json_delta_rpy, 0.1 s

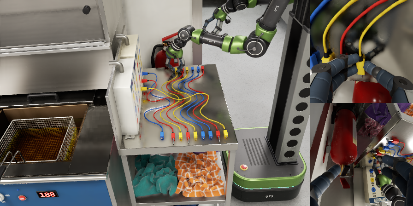R 345 -209 142, 62 29 -73, -42 91 0, 71, tips 0 -45 145, 12 44 147, -12 44 147. L 543 -32 18, -4 -16 -99, 100 -4 -3, 6, tips 0 11 144, 12 -12 146, -12 -12 147. Base. Camera 580 1410 878, 6 -80 -60, -100 0 -9

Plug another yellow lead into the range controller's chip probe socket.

{"left": {"position": {"x": 0.3, "y": 1.8, "z": 10.9}, "rotation": {"roll": 0.0, "pitch": 0.0, "yaw": 1.8}, "grip": 0.00}}
